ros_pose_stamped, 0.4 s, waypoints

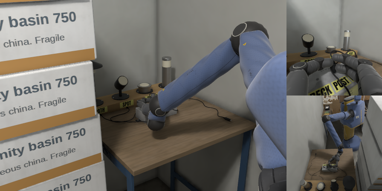R 687 -997 93, 43 -90 -1, -90 -43 -3, 0, tips 0 -14 159, 15 3 160, -15 13 161. Base. Camera 160 318 671, 37 -85 -37, -92 -39 -2
pose: {position: {x: 0.6869, y: -0.9969, z: 0.0929}, orientation: {x: 0.596, y: -0.387, z: 0.600, w: 0.367}}
gripper: {position: 0.0001}
thumb: {thumb_x: 0.0000, thumb_y: -0.0142, thumb_z: 0.1586}
index: {index_x: 0.0152, index_y: 0.0032, index_z: 0.1598}
middle: {middle_x: -0.0152, middle_y: 0.0134, middle_z: 0.1613}
base: {forward: 0.0000, left: 0.0000, turn_left: 0.000}

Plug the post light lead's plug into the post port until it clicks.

pose: {position: {x: 0.6856, y: -0.9973, z: 0.0848}, orientation: {x: 0.596, y: -0.386, z: 0.600, w: 0.368}}
gripper: {position: 0.0000}
thumb: {thumb_x: 0.0000, thumb_y: 0.0058, thumb_z: 0.1445}
index: {index_x: 0.0152, index_y: -0.0119, index_z: 0.1487}
middle: {middle_x: -0.0152, middle_y: -0.0066, middle_z: 0.1493}
base: {forward: 0.0005, left: 0.0004, turn_left: -0.001}
